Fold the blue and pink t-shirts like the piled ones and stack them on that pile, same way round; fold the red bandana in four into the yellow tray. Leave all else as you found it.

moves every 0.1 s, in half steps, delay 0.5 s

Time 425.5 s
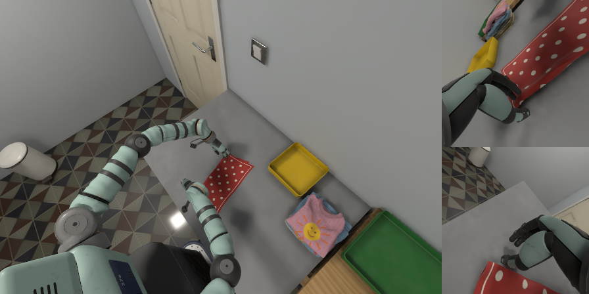C561 R431736329498600502438497578027t512520604i518559606m504559605e477674246 L469735373503600499413503550027t512481604i518441605m503441605e399656348

hold
hold
R511494487500506500500 L498492497500496500500
R523490480500510500500 L495490496500494500500
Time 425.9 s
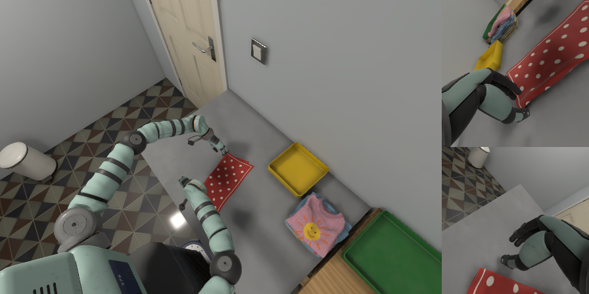C561 R430731330498600502438497578027t512520604i518559606m504559605e477669248 L468730373504600498413505550027t512481604i518441605m503441605e397653349

R530488476500512500500 L493488495500492500500
R534488474500514500500 L492488493500490500500m500499500
R538488477500516500500 L492488493500488500500
R540490478500518500500t500499500i500501500 L492488493500488500500i500499500
R543490478500520500500 L491488491500486500500
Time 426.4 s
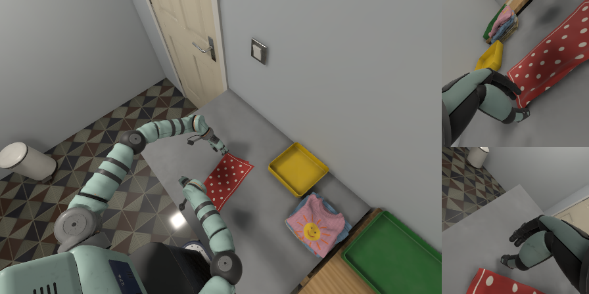C561 R432730329498600502440497580027t512520604i518559606m504559605e481666247 L468729374504600497412505548027t512481604i518441605m503441605e396652349

R544488480500520500500m500501500 L490488490500486500500t500501500
R545490482500522500500e527484483 L489490488500486500500
R545494486499522498500 L488492486500484500500
R546496493499524498500 L486492483500478500500
